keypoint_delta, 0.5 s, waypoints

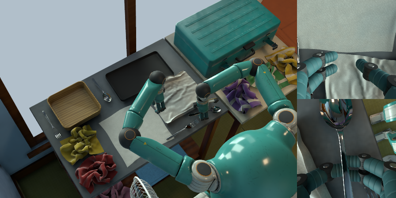R 312 1678 939, 10 99 0, 25 -2 -97, 0, tips 0 -5 127, 12 2 129, -12 2 129. L 72 1580 929, 1 100 -2, -52 2 85, 29, tips 0 24 146, 12 -22 146, -12 -22 147. Base. Camera 2466, 2 85 52, 100 -2 0

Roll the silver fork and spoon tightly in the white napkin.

R493507497511498509514498500t500504497i500496498m500497498 L500500500503500496498500504t500500500i500500500m500499500 B500500500
